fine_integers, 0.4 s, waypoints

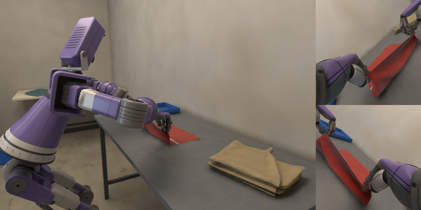R 525 -153 885, 29 11 -95, 88 35 31, 0, tips 7 43 123, 21 45 124, 10 55 127, -13 47 122. L 527 124 887, 29 -13 -95, -87 38 -31, 0, tips 11 -46 122, 22 -49 125, 2 -51 128, -12 -47 121. Base. Camera -15 -1122 1273, 45 87 -22, 89 -46 -1
52532,-15271,88528,16464,24315,3879,0,735,4343,12262,2072,4525,12350,993,5549,12699,-1251,4727,12198,52725,12423,88730,-16133,24606,-3986,0,1091,-4615,12216,2183,-4933,12534,202,-5100,12775,-1220,-4671,12135,0,0,0

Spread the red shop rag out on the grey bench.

49110,-15314,85579,16194,24459,4077,30,2017,8065,10058,1844,2643,11246,483,3886,11838,-1246,4734,12187,49221,12486,85835,-15924,24657,-4041,0,2010,-8001,10125,1790,-2385,11153,574,-3494,11822,-1221,-4671,12138,6,2,0
